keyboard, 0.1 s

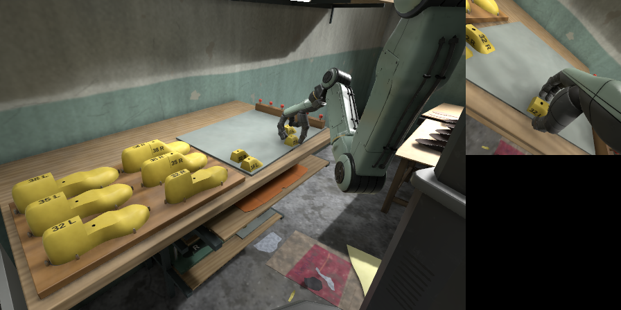R 242 408 892, 2 100 -2, -74 3 68, 53, tips 19 20 148, 31 92 150, 8 92 150, -13 49 79. Base. Camera 444, 1 48 88, 100 -2 0

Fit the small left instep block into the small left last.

-
